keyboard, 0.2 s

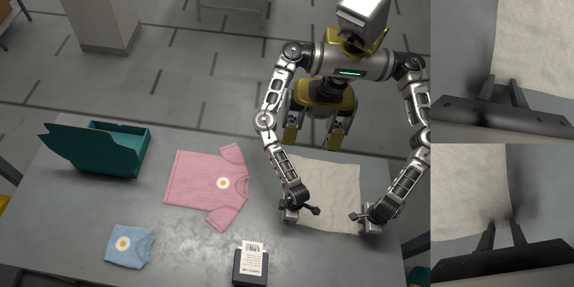R 287 1187 416, -1 100 0, -17 0 -99, 32. L 576 1184 365, 0 100 0, 17 0 99, 32. Base. Camera 1207, 0 84 54, 100 0 0

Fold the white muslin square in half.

R> f2 L> f2
